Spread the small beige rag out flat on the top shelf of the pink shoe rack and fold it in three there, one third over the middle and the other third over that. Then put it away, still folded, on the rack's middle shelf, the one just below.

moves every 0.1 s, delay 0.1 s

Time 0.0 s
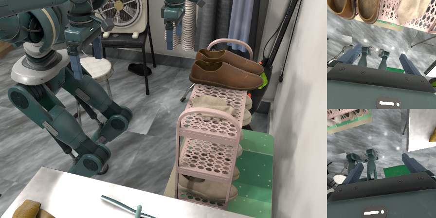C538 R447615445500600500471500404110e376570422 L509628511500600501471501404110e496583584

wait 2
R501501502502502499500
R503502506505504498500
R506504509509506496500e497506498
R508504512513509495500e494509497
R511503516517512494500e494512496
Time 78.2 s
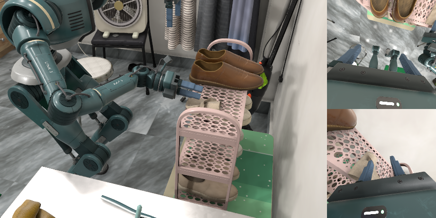C538 R532656475596518479510407465048e429638431 L510623547500600501471501404110e495583619

R491498498459491516497
R492498500462491515500
R492498501463490514500e507476495
R492497501464490514500e508474496
R492496502465490514500e508475497
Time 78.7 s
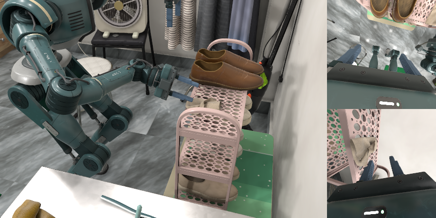C538 R527655475594528478534414538045e432625427 L510623547500600501471501404110e495583619

R492496503465489514500e509477500
R492497505465489515503e510477501
R492497506466489514500e511477503
R493497507467488514504
R493497507470489514500
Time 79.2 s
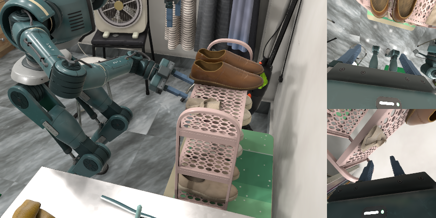C538 R523653478591535476538459583049e436615428 L510623548500600501471501404110e495583619

R494497508473490512500
R496499506481492509500
R497500504488495506500
hold
R500500501
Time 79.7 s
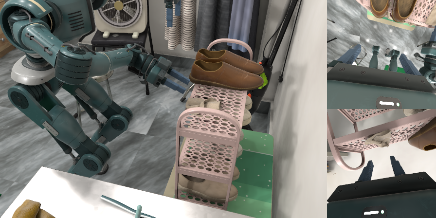C538 R521652481588540474528500596049e441606431 L510623547500600501471501404110e495583619

R500500500500500500500
R500500500
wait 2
R508502501498500496492
R518505501495499492472
R530510502491498486500
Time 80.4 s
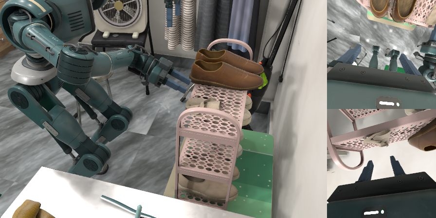C538 R523653481589536474528501596044e442607431 L510623547500600501471501404110e495583619

R537512501488498482469e521521524
R535514502489498483500
R529514503491497486486
R519515502494498490500
R511515501497499494500
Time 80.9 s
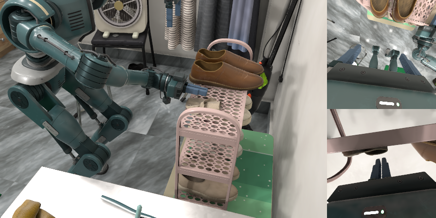C538 R540660482596506473526511596005e451617442 L510623547500600501471501404110e495583619

R504515500
R501515500
R500514500
R500514500
R500509500500500500497
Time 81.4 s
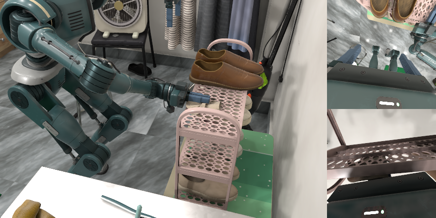C538 R542668482596502473526511596005e452624446 L510623548500600501471501404110e495583619

hold
R499505500500500501505
hold
hold
hold
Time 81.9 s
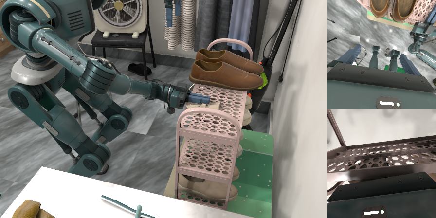C538 R542668482596501473527511596005e452625447 L509623548500600501471501404110e495583619

hold
R498505497502500500513
R498505493505500500526
R497505492505500500500
R497505493504500500521
R497505494
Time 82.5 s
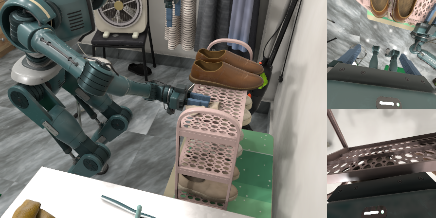C538 R541668480596501473527505596031e451625445 L509623548500600501471501404110e495583619

R497505494501499501517
R497505493501499501500
R497505493501500501518e498497496
R497505492
R497504492500500501518
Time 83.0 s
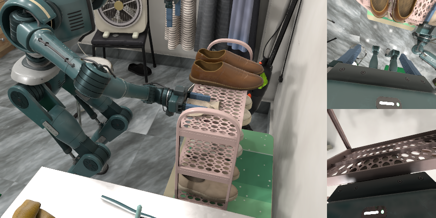C538 R540669475596502473527501596069e449624442 L509623548500600501471501404110e495583619

R497504492
R497504492499500501517
R497504492
R497504492500500501518
R497504492
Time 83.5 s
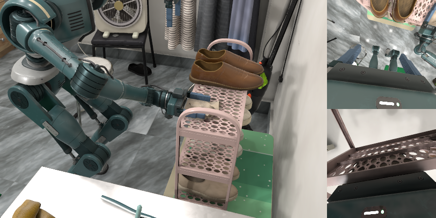C538 R539668472596501473527501596096e447624440 L509623548500600501471501404110e495583619

R497504493
hold
R499502497
R499490498
R499478499499500501497
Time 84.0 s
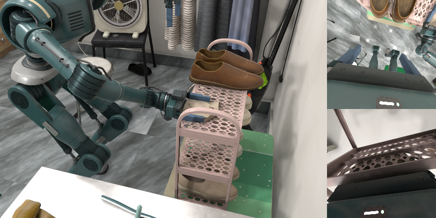C538 R538669469596502474526500596109e445623438 L510623548500600501471501404110e495583619

R499474501499500501500
R498481502500500502489e499484495
R495485504501500504500
R491487507502501506486
R488488511503501508500
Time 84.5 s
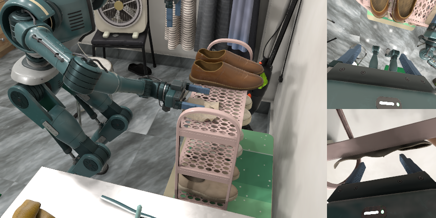C538 R537658470596505474526501596098e444615435 L510623547500600501471501404110e495583619

R485490513503501509477
R482492515503500511500
R479493518504500513472
R478495519505501513500
R479497518504501513483e504486503
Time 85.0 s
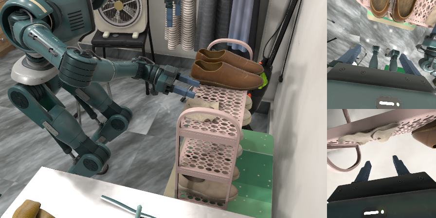C538 R528653478593525474527501596058e443608432 L510623547500600501471501404110e495583619

R484500514503501510500
R490500509502500506500
R496500504501500503500
R499500501
hold
